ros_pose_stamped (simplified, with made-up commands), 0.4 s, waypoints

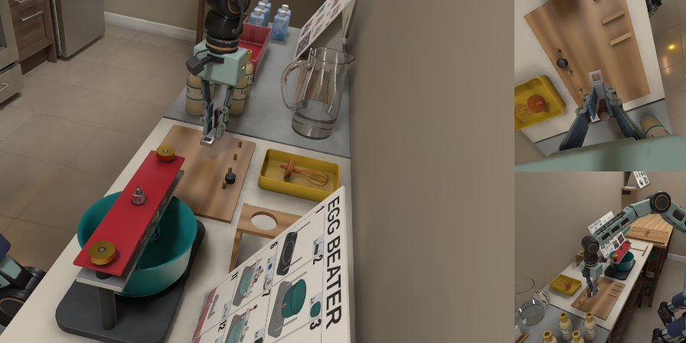R 532 338 896, 1 0 -100, -99 16 -1, 17. Base. Camera 672 -449 1380, -3 81 -59, 98 15 15
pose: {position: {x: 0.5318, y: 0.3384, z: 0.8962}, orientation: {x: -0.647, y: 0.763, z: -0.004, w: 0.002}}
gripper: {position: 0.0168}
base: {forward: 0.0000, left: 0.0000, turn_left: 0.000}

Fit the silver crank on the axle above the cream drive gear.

pose: {position: {x: 0.5256, y: 0.2628, z: 0.9639}, orientation: {x: -0.362, y: 0.932, z: -0.001, w: 0.003}}
gripper: {position: 0.0000}
